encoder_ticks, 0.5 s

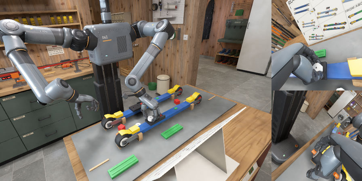R joints 46 109 -92 116 -39 51 59, 314 -314 137, 1 2 -100, -20 98 1, 66, tips 17 5 124, 27 88 125, 6 88 125, -13 41 66. L joints 95 17 -117 99 58 -72 143, 521 -53 88, 0 0 -100, -89 -46 0, 21, tips 17 -27 123, 25 -64 124, 6 -65 125, -13 -41 62. Torso joints 791. Base. Camera 1001 -462 576, -74 50 -45, 59 81 -6
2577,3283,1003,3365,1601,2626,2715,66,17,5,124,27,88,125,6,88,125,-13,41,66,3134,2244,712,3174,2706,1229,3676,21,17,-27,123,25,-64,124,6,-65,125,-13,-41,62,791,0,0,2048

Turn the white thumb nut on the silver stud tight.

2578,3284,1003,3366,1600,2626,2717,66,17,6,124,27,87,125,6,88,125,-13,41,66,3166,2338,620,3254,2461,1458,3525,6,20,-61,109,24,-46,118,6,-46,116,-13,-42,58,791,0,0,2048
